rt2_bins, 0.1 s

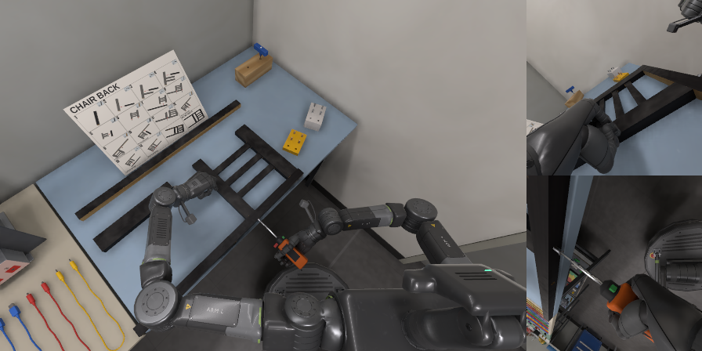R 223 237 11, -62 78 -1, 10 7 -99, 0, tips 15 41 119, 18 58 122, 4 46 120, -12 52 121, -29 60 109. L 466 476 33, 21 -30 -93, -67 64 -36, 0, tips 21 -44 80, 17 -51 125, 6 -43 75, -10 -40 66, -23 -39 60. Base. Camera 106 354 930, 42 -7 -90, -1 -100 7

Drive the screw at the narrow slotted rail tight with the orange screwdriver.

0 128 128 128 128 128 128 255 128 128 128 128 128 128 128 128 128 128 128 128 127 129 129 128 128 128 128 128 128 255 128 128 128 128 128 128 128 128 128 128 128 128 128 128 128 128 128 128
